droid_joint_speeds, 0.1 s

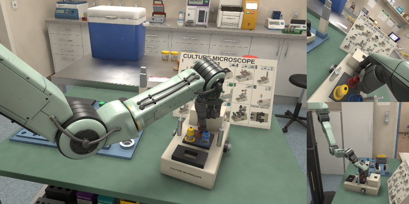R joints 62 32 76 22 -78 -37, 472 -555 119, 1 -1 -100, 91 -42 1, 3, tips 9 41 149, 31 72 151, 9 54 83, -13 50 75. Torso joints 743. Camera -233 -367 561, 89 -2 -45, -1 -100 3

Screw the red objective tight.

[0.00, 0.00, 0.00, 0.00, 0.00, 0.00, 1.00, 0.016, -0.002, -0.001, -0.020, 0.006, -0.001, 0.000, 0.000, 0.000, 0.000, 0.000, 0.000, 0.000]
